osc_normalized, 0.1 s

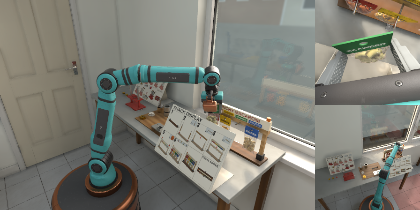R 715 -287 241, 19 10 -98, 77 -63 9, 73. Base. Camera 98 -1203 779, 27 87 -42, 95 -31 -2

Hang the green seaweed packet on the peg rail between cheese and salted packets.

[0.062, -0.142, -0.053, 0.004, 0.042, -0.155, -0.20, 0.000, 0.000, 0.000]
